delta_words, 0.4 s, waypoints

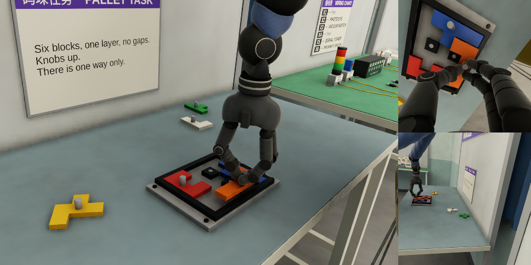R 118 360 611, 2 100 1, 93 -1 -36, 1, tips 0 -14 176, 15 14 178, -15 5 176. Camera 426, 3 41 91, 100 -7 0

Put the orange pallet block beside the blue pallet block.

R down 5 away 1 cw 1 tipright 1 close 1t500506497i500492497m500500500
